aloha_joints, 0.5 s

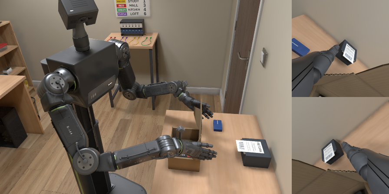R joints 41 21 -54 83 64 -34 80, 580 62 186, -8 97 -25, 90 -4 -44, 25, tips 46 87 62, 22 122 81, 4 129 86, -15 121 82, -33 101 74. L joints -7 16 10 118 39 -53 82, 516 236 186, 56 -79 -24, -66 -61 44, 24, tips 47 -87 62, 22 -119 84, 4 -129 85, -14 -121 82, -33 -101 74. Torso joints 860. Base. Camera 805 -687 912, -46 71 -54, 86 51 -6
[-0.114, 0.281, 0.172, 2.056, 0.678, -0.927, 1.434, 0.30, 0.047, -0.087, 0.062, 0.022, -0.119, 0.084, 0.004, -0.129, 0.085, -0.014, -0.121, 0.082, -0.033, -0.101, 0.074, 0.718, 0.368, -0.934, 1.448, 1.115, -0.602, 1.401, 0.31, 0.046, 0.087, 0.062, 0.022, 0.122, 0.081, 0.004, 0.129, 0.086, -0.015, 0.121, 0.082, -0.033, 0.101, 0.074, 0.860, 0.000, 0.000, 0.000]

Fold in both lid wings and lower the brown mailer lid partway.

[-0.164, 0.145, 0.040, 2.164, 0.274, -0.896, 1.691, 0.30, 0.047, -0.087, 0.062, 0.023, -0.120, 0.081, 0.003, -0.128, 0.086, -0.015, -0.121, 0.082, -0.033, -0.105, 0.069, 0.541, 0.302, -0.865, 1.650, 0.579, -0.660, 1.825, 0.31, 0.046, 0.087, 0.062, 0.022, 0.123, 0.079, 0.004, 0.129, 0.086, -0.015, 0.121, 0.082, -0.034, 0.104, 0.070, 0.860, 0.000, 0.000, 0.000]
